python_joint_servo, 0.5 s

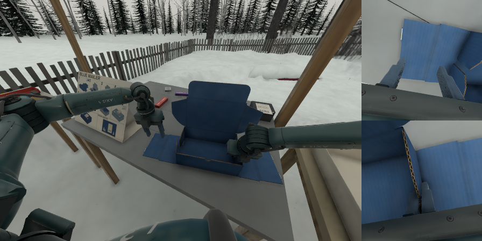R joints 106 31 -126 111 -114 55 -93, 490 -130 18, 40 1 -92, 3 -100 0, 3. L joints 87 54 -89 101 -87 82 -134, 474 234 75, 3 -14 -99, 0 -99 14, 62. Torso joints 301. Base. Head 14 37. Camera 113 22 462, 77 20 -61, 25 -97 0
right.servo_j([1.843, 0.549, -2.198, 1.932, -1.990, 0.967, -1.621])
right.gripper.move(0.003)
left.servo_j([1.524, 0.941, -1.558, 1.755, -1.523, 1.428, -2.334])
left.gripper.move(0.062)
torso.move(0.301)
base.move(0.000, 0.000, 0.000)
head.move(0.251, 0.653)

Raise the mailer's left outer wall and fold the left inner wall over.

right.servo_j([1.838, 0.550, -2.203, 1.931, -1.997, 0.961, -1.622])
right.gripper.move(0.000)
left.servo_j([1.539, 0.918, -1.621, 1.709, -1.567, 1.460, -2.343])
left.gripper.move(0.065)
torso.move(0.299)
